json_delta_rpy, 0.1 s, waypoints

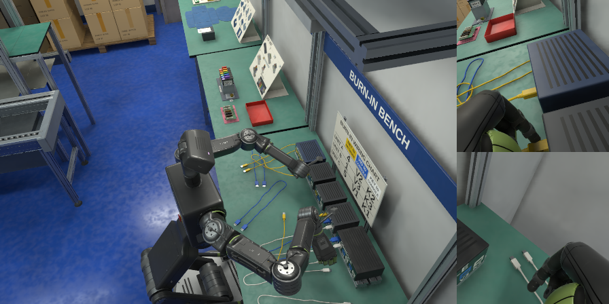R 428 -399 169, 17 1 -99, 0 -100 -1, 12, tips 15 28 125, 15 66 125, 6 43 74, -10 41 66, -21 40 59. L 616 105 78, 37 1 -93, -3 -100 -2, 0, tips 12 -37 123, 16 -59 126, 7 -45 62, -10 -43 55, -22 -42 51. Base. Camera -103 -942 1498, 21 68 -70, 93 -36 -8

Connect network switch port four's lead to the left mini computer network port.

{"right": {"position": {"x": -2.0, "y": 22.3, "z": -20.0}, "rotation": {"roll": -0.2, "pitch": 0.5, "yaw": -0.3}, "grip": 0.16, "thumb": {"thumb_x": 0.0, "thumb_y": -3.0, "thumb_z": 0.0}, "index": {"index_x": 0.0, "index_y": 3.0, "index_z": 0.0}, "middle": {"middle_x": 0.0, "middle_y": 0.1, "middle_z": -0.3}, "ring": {"ring_x": 0.0, "ring_y": 0.0, "ring_z": 0.2}, "little": {"little_x": 0.3, "little_y": 0.0, "little_z": 0.0}}, "left": {"position": {"x": 2.6, "y": 1.1, "z": 0.0}, "rotation": {"roll": -0.1, "pitch": 0.6, "yaw": -4.0}, "thumb": {"thumb_x": 0.0, "thumb_y": 1.6, "thumb_z": 0.0}, "index": {"index_x": 0.0, "index_y": -0.6, "index_z": 0.0}, "middle": {"middle_x": 0.0, "middle_y": -0.1, "middle_z": 0.0}, "ring": {"ring_x": -0.1, "ring_y": -0.2, "ring_z": -0.5}, "little": {"little_x": 0.5, "little_y": 0.0, "little_z": 0.2}}, "base": {"forward": 0.1, "left": -0.1, "turn_left": 0.0}}
